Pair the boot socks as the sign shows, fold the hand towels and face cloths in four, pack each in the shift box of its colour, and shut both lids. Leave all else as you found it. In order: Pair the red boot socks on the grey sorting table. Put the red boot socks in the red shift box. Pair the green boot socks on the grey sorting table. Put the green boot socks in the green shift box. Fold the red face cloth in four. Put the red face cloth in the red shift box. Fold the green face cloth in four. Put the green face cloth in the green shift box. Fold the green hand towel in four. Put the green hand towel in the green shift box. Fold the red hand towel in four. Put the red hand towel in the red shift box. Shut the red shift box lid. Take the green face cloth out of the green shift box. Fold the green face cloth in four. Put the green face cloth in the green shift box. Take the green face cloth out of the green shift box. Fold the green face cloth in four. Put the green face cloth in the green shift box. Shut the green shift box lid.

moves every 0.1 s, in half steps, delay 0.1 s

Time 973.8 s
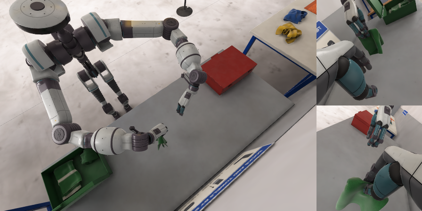C565 R484741315504600503580495560002t520539653i530561654m508562655e352701307 L522744360494599488548514587049t522477653i530408655m506408654e504688493

hold
hold
hold
hold
R490500499 L496500497
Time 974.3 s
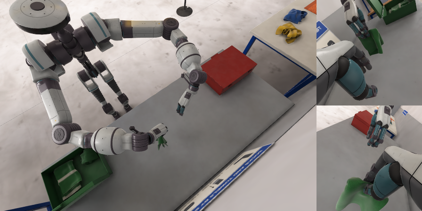C565 R484741315504600503580495560002t520539653i530561654m508562655e352701307 L522744360494599488548514587049t522477653i530408655m506408654e504688493

R478500499 L490498497e503492496
R466500500 L483496494500502502500
R458500498 L479494491498504502500
R454500498502500500500 L477496491
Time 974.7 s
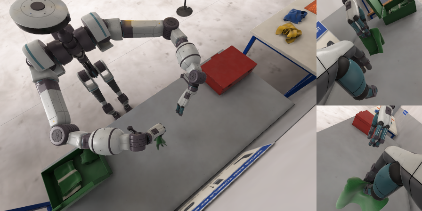C565 R479741315504600502580495560002t520539653i530561654m508562655e345703304 L520744359493599487549515586049t522477653i530408655m506408654e505687492

R454500498e452504484 L477496491500504500500
R456500496502500500500e451502486 L475496489500504502500
R456502496e453504488 L473496488498504502500
R454502496502500500500e453506490 L473496488498504502500
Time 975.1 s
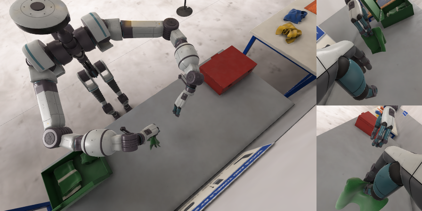C565 R469741314505600503580494559002t520539653i530561654m508562655e335704301 L515743357492599487551515585049t522477653i530408655m506408654e505688491

R454502494 L473498488
R454500494 L471498488500504502500
R456502494502500500500 L469498488
R457502490 L470496486498504502500
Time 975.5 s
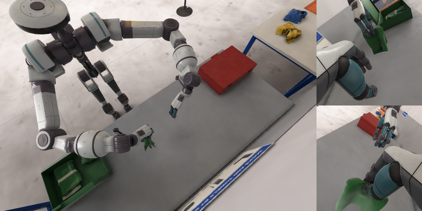C565 R459742313505600504580494559002t520539653i530561654m508562655e325705299 L508743355491599486553517583049t522477653i530408655m506408654e505688490

R457502490 L470496486
R455502492500500500500 L467498488498504500500
R455502490 L466498485498504500500
R455502490e454498494 L464498485500504502500e502498488
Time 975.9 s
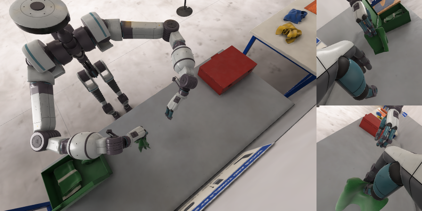C565 R450742311506600504580493559002t520539653i530561654m508562655e316707298 L502742352490598485555518582049t522477653i530408655m506408654e505689488

R457504490502500500500e456498496 L462498485500504502500e502496488
R457504488e456500498 L462496483498504502500
R457504488e458502498 L462498485498504502500
R457504488e456502498 L460500485
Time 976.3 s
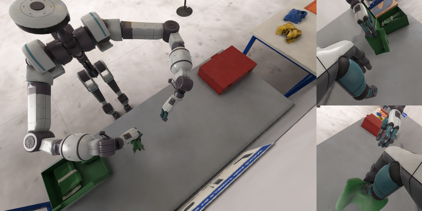C565 R440743309506600504581492559002t520539653i530561654m508562655e306706297 L493741348489598485557519580049t522477653i530408655m506408654e505689486

R457504488500500498500e458502500 L460498483500504500500
R459504487e459500503 L458498480498504502500
R460504483e462498501 L458498480498504502500
R462506483 L460502483500504502500
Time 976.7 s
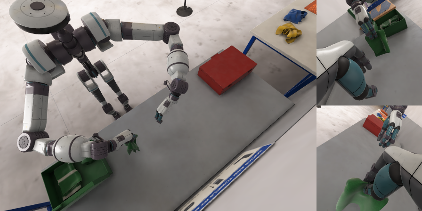C565 R431743306507600504580491559002t520539653i530561654m508562655e297707297 L484741344487598484559520578049t522477653i530408655m506408654e505690482

R462506481 L462500481500504502500
R464502479502500500500 L460498479498504500500
R462504479 L460500481498504500500
R464504479 L460500481498504502500
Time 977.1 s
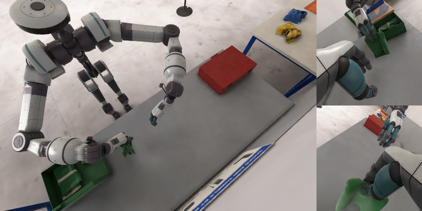C565 R423744302508600505580491559002t520539653i530561654m508562655e290707298 L476741340487598484561521576049t522477653i530408655m506408654e505691478

R464504479 L460500479498504502500e499500476
R466504479 L460500479500504502500
R466504479 L460498479500504502500
R466506479 L460502479498504502500
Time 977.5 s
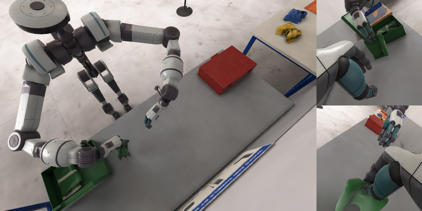C565 R416745297507600505580491559002t520539653i530561654m508562655e283706299 L468741335485598484563522574049t522477653i530408655m506408654e505692472

R469504478 L463500477498504500500
R469504478500500498500e471494502 L462500479498504500500
R468506480e473494503 L460500479e499500474
R470506482e477496503 L466500479500502502500e497500475
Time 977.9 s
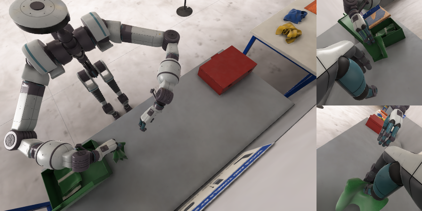C565 R409747293508599506580490559002t520539653i530561654m508562655e277706300 L459741331484597483565523572049t522477653i530408655m506408654e505693466

R476502483 L470496480498504502500e497500475
R483502488 L478502487e498504484
R489502492 L485502492
R495500495
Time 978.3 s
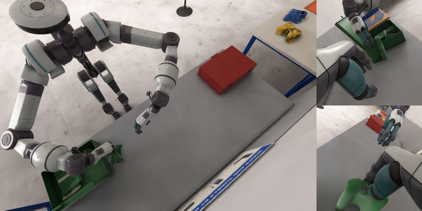C565 R404747289508599506580490559002t520539653i530561654m508562655e274706300 L453741327483597483566524571049t522477653i530408655m506408654e504694462

hold
L500500500
hold
hold
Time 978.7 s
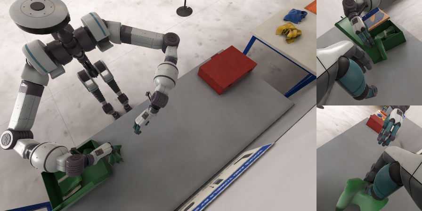C565 R404747289508599506580490559002t520539653i530561654m508562655e274705300 L453741327483597482566524571049t522477653i530408655m506408654e504694462

hold
hold
hold
hold
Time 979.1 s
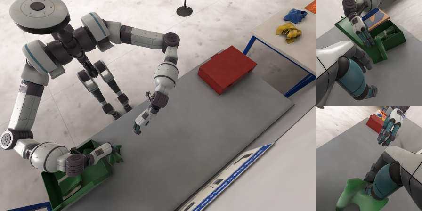C565 R404747289508599506580490559002t520539653i530561654m508562655e274705300 L453741327483597482566524571049t522477653i530408655m506408654e504694462

hold
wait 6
R494500497 L496500497
R487500492502500498500 L491498495
R481500487 L487498492502502498500
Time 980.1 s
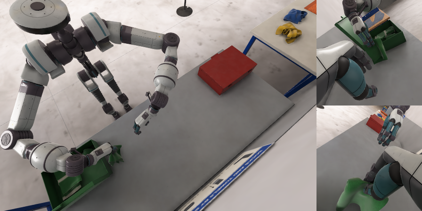C565 R403747288509599506580489559002t520539653i530561654m508562655e273705301 L452741326483597482566524571049t522477653i530408655m506408654e504694461

R478500483 L485496492
R476500483 L483496490502502498500
R476502483502500498500 L483496490
R478504483 L483496490502502498500
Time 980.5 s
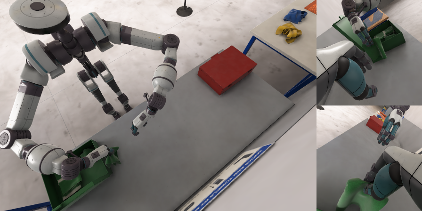C565 R398747285510599507580488559002t520539653i530561654m508562655e270705301 L448740324484597484568522570049t522477653i530408655m506408654e504693458

R478504483 L481496489
R478502483 L481494487500500498500
R476502485500498498500e483492504 L481496487501500496500
R476504485 L481494489502502498500
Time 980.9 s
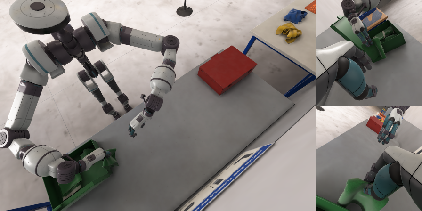C565 R393748281511599508580487559002t520539653i530561654m508562655e266705302 L445739322486598485569520570049t522477653i530408655m506408654e503692454

R476504483502500498500 L479494489502502498500
R478506483 L481496487502502498500
R478506483 L481496487
R478506483 L481494487500502498500e497488479
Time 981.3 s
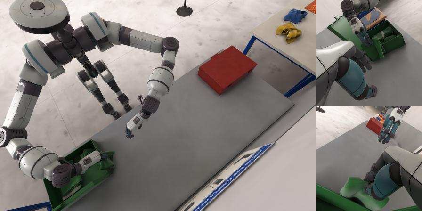C565 R388749278512599509579485559002t520540653i530561654m508562655e264704303 L440738319486598487570519569049t522477653i530408655m506408654e502692449

R476506483502500498500 L479494487502502498500
R476504483 L478492487502500498500
R476508483503500496500 L478496487502500498500
R478506483 L480492485503502496500
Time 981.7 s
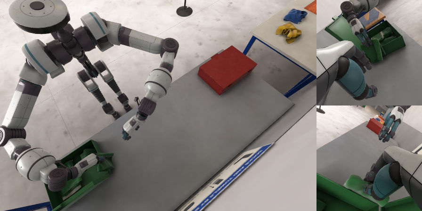C565 R383750274513599511579483559002t520540653i530561655m509562655e261705305 L436737317488599489571517569049t522477653i530408655m506408654e501690444

R478510485503500496500 L479494487
R478512485 L478494487502502498500
R478514485502500498500 L478494487503502496500
R480512483503500496500 L476492485
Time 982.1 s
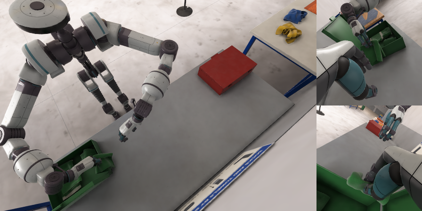C565 R379753271516598512579480558002t520540653i530561655m509562655e259705306 L432735314490599491572514568049t522477653i530408655m506408654e500688438

R478514485503500496500e490498503 L476494487502502498500
R478516485503500496500 L478494487502502498500e493486475
R480514485 L478492487503502496500
R482516485503500496500 L479492487
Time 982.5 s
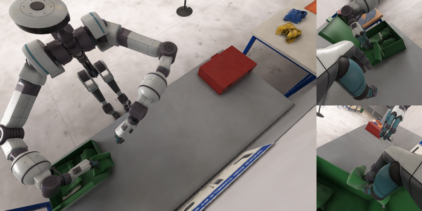C565 R374756268518597514578477558002t520540653i530561655m509563655e257705307 L427734311492599493573511567049t522477653i530408655m506408654e498686432

R482516485503500496500 L479496487502502498500
R482518485503500496500 L479494487502502498500
R479518487503500496500 L480494485503502496500
R479520487503500496500 L479496487
